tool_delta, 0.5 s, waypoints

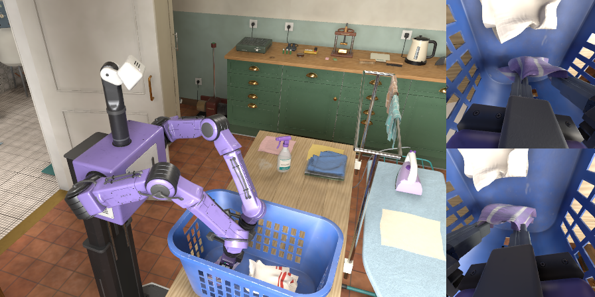R 3 1117 968, -18 94 30, -30 24 -92, 2. L 39 1117 1046, -34 94 -7, -51 -24 -83, 3. Base. Camera 2032, 0 53 85, 100 1 0

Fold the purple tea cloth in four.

R520507510499505500499 L520494510501505501499 B500500500
